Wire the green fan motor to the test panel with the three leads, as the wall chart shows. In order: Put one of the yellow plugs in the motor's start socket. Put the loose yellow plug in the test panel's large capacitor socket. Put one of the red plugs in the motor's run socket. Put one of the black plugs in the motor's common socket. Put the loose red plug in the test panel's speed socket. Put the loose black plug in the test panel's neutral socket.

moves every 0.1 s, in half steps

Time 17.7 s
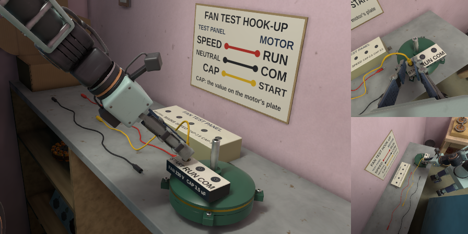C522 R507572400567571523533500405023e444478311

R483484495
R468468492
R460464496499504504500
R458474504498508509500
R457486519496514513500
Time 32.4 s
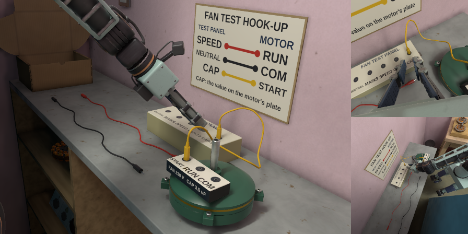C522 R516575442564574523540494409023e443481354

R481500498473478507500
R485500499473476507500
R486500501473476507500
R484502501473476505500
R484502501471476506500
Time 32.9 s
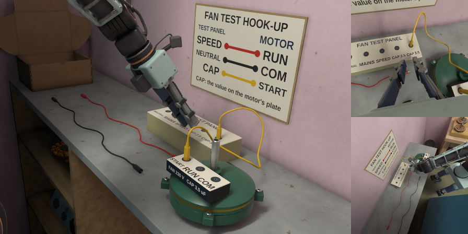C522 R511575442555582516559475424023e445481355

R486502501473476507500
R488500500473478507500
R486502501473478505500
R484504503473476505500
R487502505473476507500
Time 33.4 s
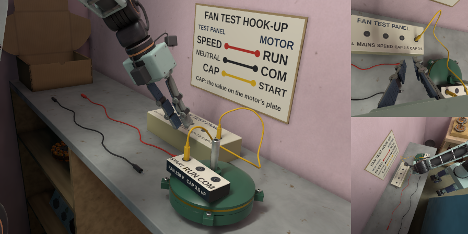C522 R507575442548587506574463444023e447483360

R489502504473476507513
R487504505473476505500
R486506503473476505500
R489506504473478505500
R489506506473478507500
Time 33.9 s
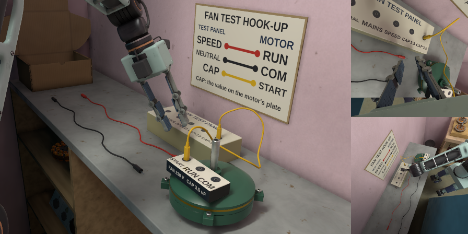C522 R504576443543590493587457476036e449487368

R489506506473476507500
R489506504473476505500
R491506506473476505500
R491508506473476507500
R491508506473478507500
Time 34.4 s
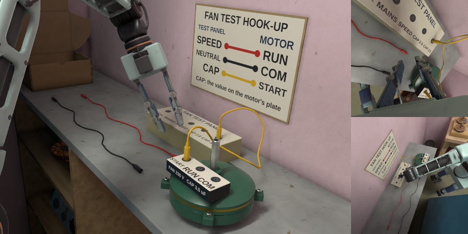C522 R501578445541589479591460507036e451493377

R491508506473478505500
R493510507473476505500
R495510507474476505500
R495510507473476505500
R495512507473476505500
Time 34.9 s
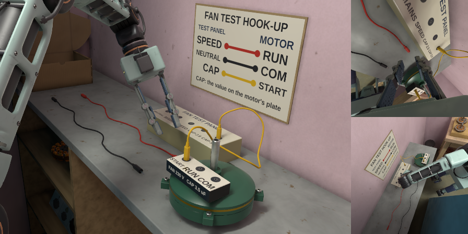C522 R499580446542584466588470536036e452501387

R497514507473476507500
R497512507473476507500
R500512508473476505500
R500514508473478505500
R504516507474478505500
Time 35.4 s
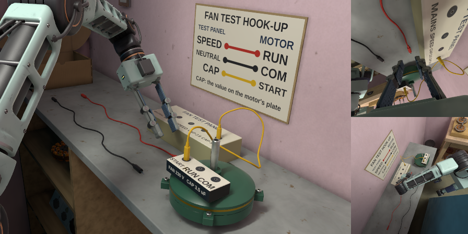C522 R499584448546576455579488560036e453510396

R505516507476478505500
R505512505480484504500
R503510504488490502500
R502506502494494501500
hold
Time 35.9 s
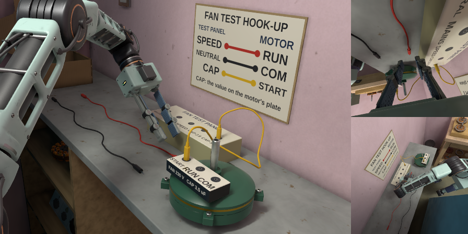C522 R500587449550571450571500571036e453516400

hold
R511518494502502500483
R522538486500504500500
R525546483500506500500
R520544486
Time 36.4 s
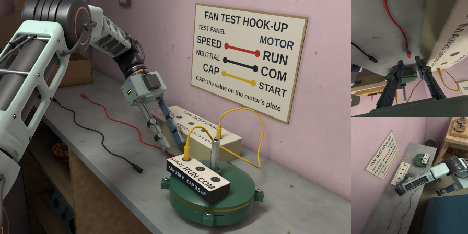C522 R503593447549571449572500569036e455517400

R514538489
R509530494500500500500
R504518497
R500510498
hold
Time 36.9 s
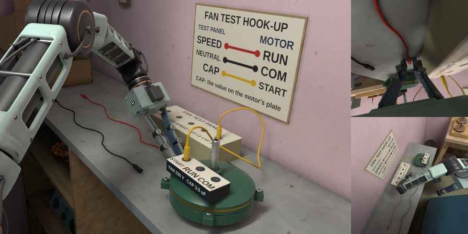C522 R505599446549570449572500569019e456519401

hold
R502510502500500500491
R502510502500500500491
R502510502500500502491
R502510502502500502494
R502508502502500500494
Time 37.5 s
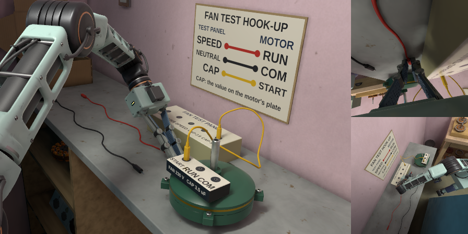C522 R505599446548570448573501569011e456519401

R502508502500498500494
hold
Re484498501
Re471500506
Re469504506
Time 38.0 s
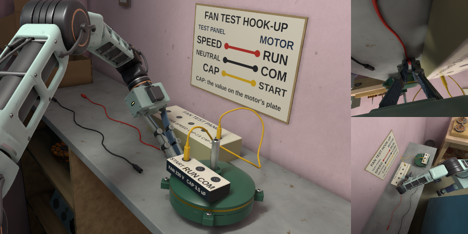C522 R505599445549570448572501569011e453519402

Re469506506
R500496500502500502500
R497472495506502501500
R491444484511506502500e487448466
R480426469519510502500
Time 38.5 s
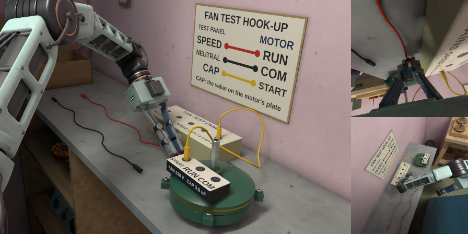C522 R504593444547573451574498568011e448514399

R475420458524514506500
R474418450528516507500
R475420446530518506500
R477424443530518506500
R481428443530518506500
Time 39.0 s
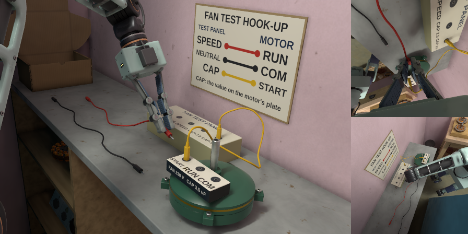C522 R498572431538586466583486554011e445490374

R486430442530520506500
R489436443530518506500
R491440445528518507500
R493446446528518507500
R497450445530518506500
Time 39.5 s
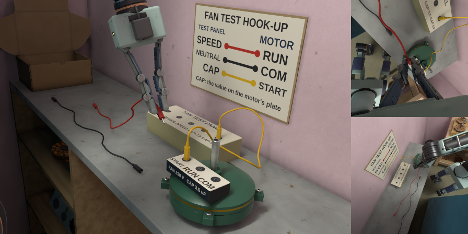C522 R495555416528595486591478534011e444478344

R501456445530518506500
R504462446530518506500
R507468452529516504500
R507472454529516504500
R509480453530518506500
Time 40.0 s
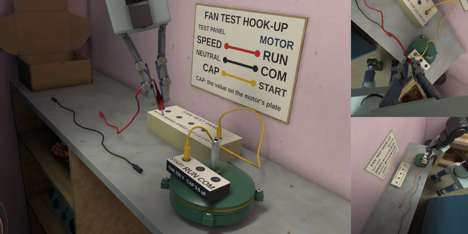C522 R496545402523597510596475513011e442477315

R514486456530518506500
R517492460530516506500
R517500464528516507500
R520508469527518505500
R525514473529518504500
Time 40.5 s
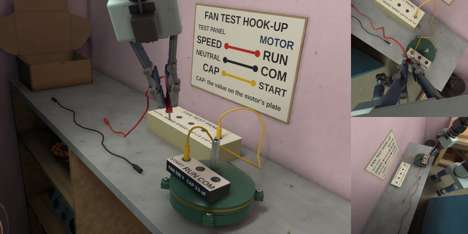C522 R501544391521592533598481490011e438482294

R526520477531518504500
R529528480531518504500
R530536488529516504500
R533546493529516504500
R534554497527516505500
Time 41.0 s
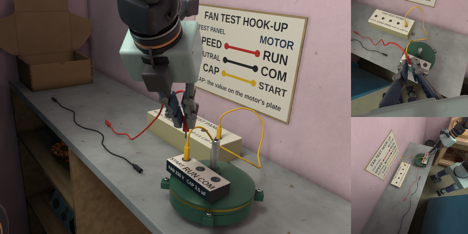C522 R509553387524580555595492471011e436488282

R535562503525516505500
R532556508521512502500
R524544508513508502500
R515528503506504501500
R507512503
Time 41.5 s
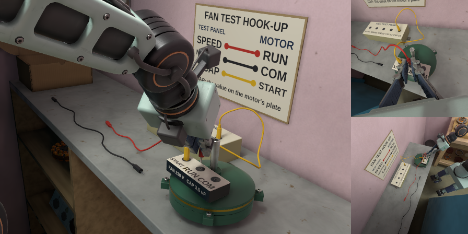C522 R516565388527571565592500462011e442489279

hold
hold
hold
R498504500
R496510503
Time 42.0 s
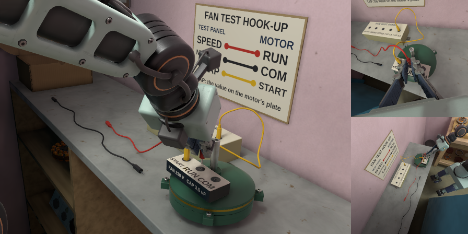C522 R516566389527571565592500461011e443489280

R498514502
R500512502
R500510500
R500510500
R500510500
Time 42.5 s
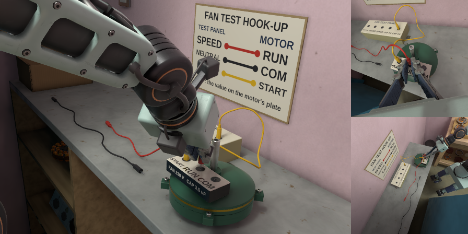C522 R516569389527571565592500461011e444489280

R500508500
hold
hold
R498512498
R498518498496500503500
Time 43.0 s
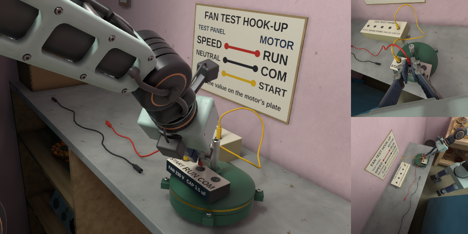C522 R516570389527571565592500461011e445489280

R498518498
R498518498495500503500
R498520498495500503500
R498522498495500505500
R498518498
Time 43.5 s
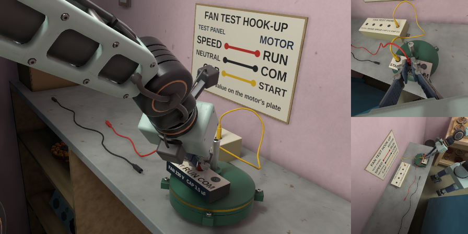C522 R516572389526571565592501461011e446488281

R498520498495500503500
hold
hold
R498514498496500501500
R500510500498500498500
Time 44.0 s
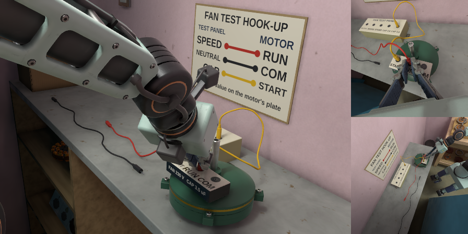C522 R516572389527571565592501461011e446489281

R500506500
R502502500500500500500
R502500500
R502498500
hold
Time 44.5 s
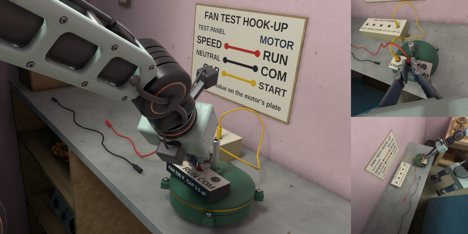C522 R516572389527571565592501461011e445489280

hold
R500498500500500498512
hold
hold
R500500500
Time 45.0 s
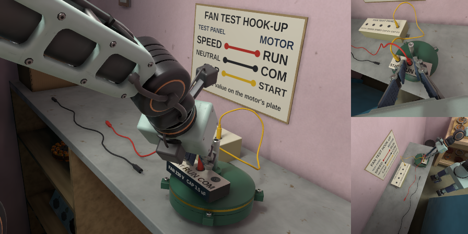C522 R516572389527571565592500461023e445488281

hold
hold
R493484485
R484468471
R475464464494502501500
R466470470486502501500e439510492
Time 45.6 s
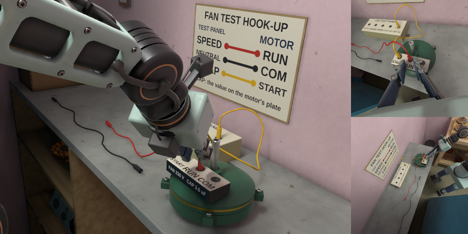C522 R513566384528572564592499461023e437491277

R454484483477502498500e440498514
R445494490471504498500
R439504502465504501500
R444508507466502503500
R467506507478500502500
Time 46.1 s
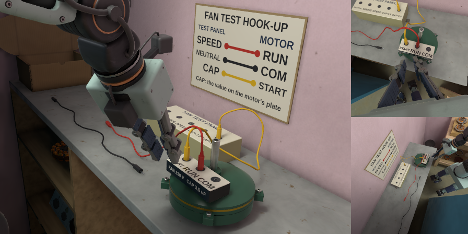C522 R499565382531586542591487460023e424488285

hold
hold
hold
R498500500
Re507502493
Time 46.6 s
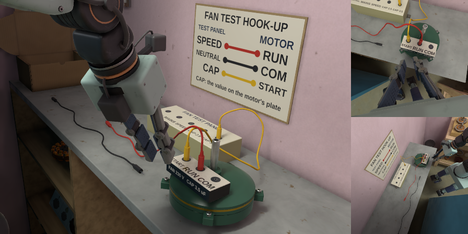C522 R497565382530587539591487460023e424487287

Re519504484
Re530506478
Re532508475
Re534510477
R491504506494500501500e529500494
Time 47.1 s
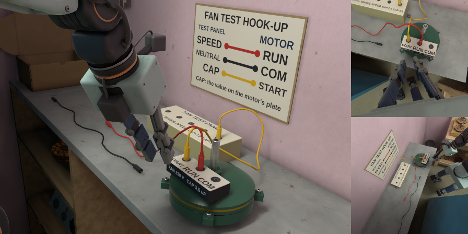C522 R497565382530587539591487460023e431489281

R468506514480500502500e521480533
R452510524468498502500
R447512533464496505500
R452516536465494507500
R455516539467492507500
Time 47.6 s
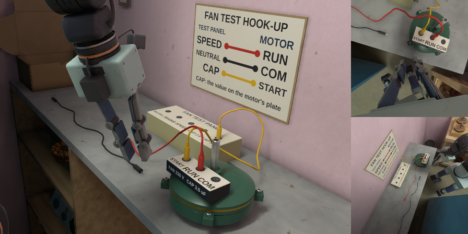C522 R486568388526595515592480467023e437481298

R458516543467490507500e534476601
R462518546469488508500e535482605
R468518547469486508521e524488609
R472518546471482506500
R475518548473480505500
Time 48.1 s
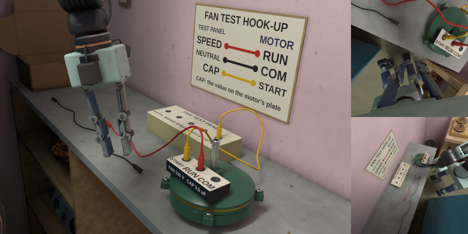C522 R476572400521597489596478485034e443477327

R479518547473480505500
R483518546473480505500
R485518548473478505500
R489518547474476505500
R492518544476476505500
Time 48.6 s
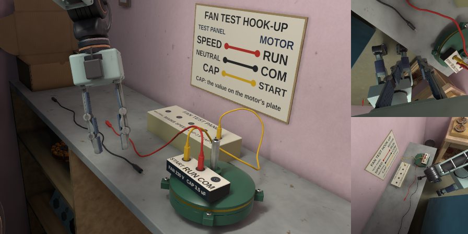C522 R471577413521592468598482510044e441481355

R496518542476476503500
R498518541476474503500
R500518541476474503500
R503516538476474501500
R505514538475474499500
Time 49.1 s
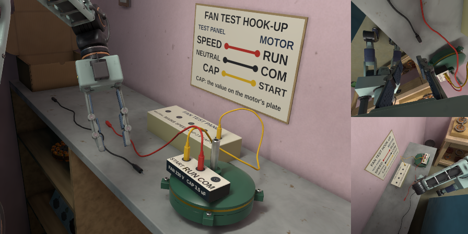C522 R471582424528583453592490537044e440492377

R509514535477474498500
R515514534480474500500
R519516535480474500500
R519514533481478498500
R517512525487484498500
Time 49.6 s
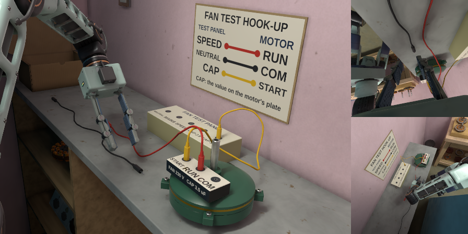C522 R475586434541572444581499558044e439504391

R513506516494490499500
hold
hold
hold
hold
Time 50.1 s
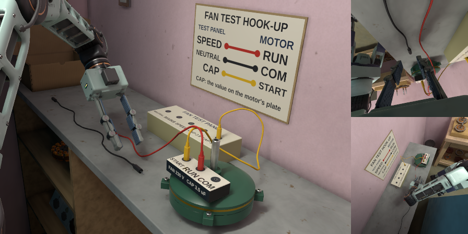C522 R477587436543571444579500562044e439506393

R509518494500500500486
R518536486
R523546481
R521546482
R514538487
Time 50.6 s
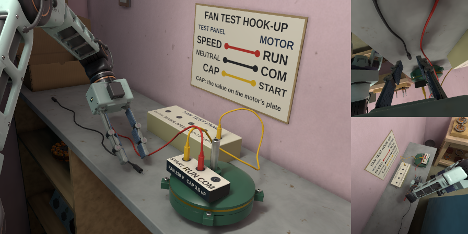C522 R481595432543571444579501562044e440507394

R507530495
R502518498
R500512500
hold
hold
R502512500502500500490
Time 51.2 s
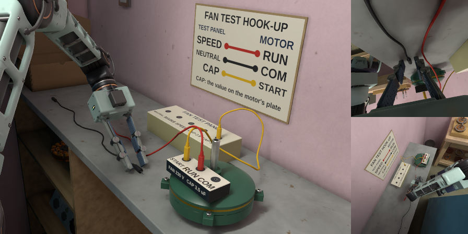C522 R481599432544570444579500562030e440508395

R502512500502500500490
R502512500500500500490
R505512503502500500490
R505512503502500502490
R503512504502498502492
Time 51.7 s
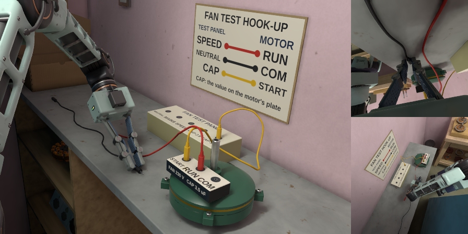C522 R481599431543570444579501561012e440508395

R502510502502498500488
hold
hold
hold
hold
Re484504503
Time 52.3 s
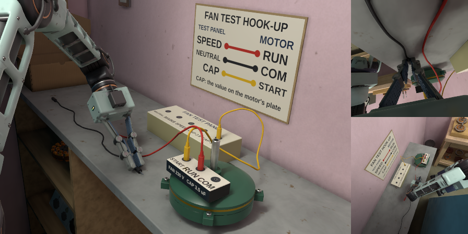C522 R481599431544570444579500562011e440508395

Re474506505
R503506504e474502503
R502488502504500501500e486488491
R504466499509502502500
R504446491515506505500
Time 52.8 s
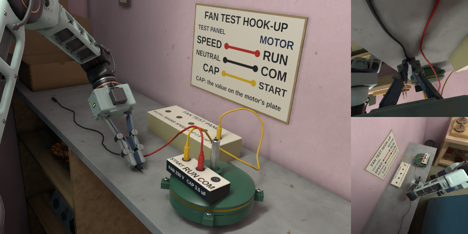C522 R482596431543572446579499561011e436506393

R507440486522510508500
R511442484526512509500
R511442482531512510500
R512440477533514512500
R513440473531514512500
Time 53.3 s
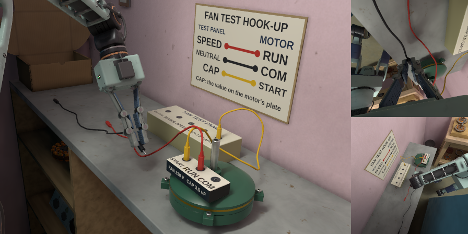C522 R484580427531588463585492551011e441489373

R513444471529514513500
R513448471529514511500
R512450469529514511500
R514448467531516510500
R515450462531516510500
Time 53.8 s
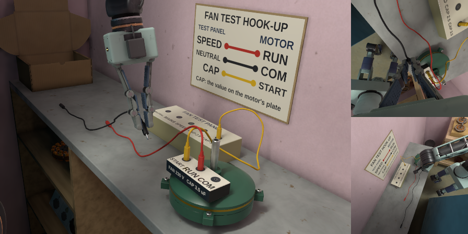C522 R488565419517597486592489536011e444479348

R515452460529516513500
R514454458529516513500
R515460460527518511500
R516460458526518509500
R518462456526518509500
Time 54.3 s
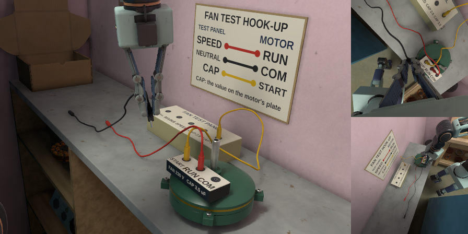C522 R492554409508599509597491520011e444476324

R519464453526518509500
R519470451526520509500
R521474451526522507500
R524474448526522507500
R528480448525524505500
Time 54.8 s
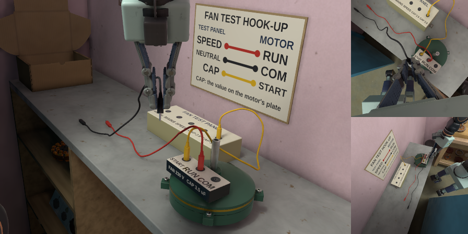C522 R498545395504594535600497498011e440480302

R528488448525526503500
R529496451523524502500e479528433
R532506457520524500500
R536518464520524498500
R539528468520526496500
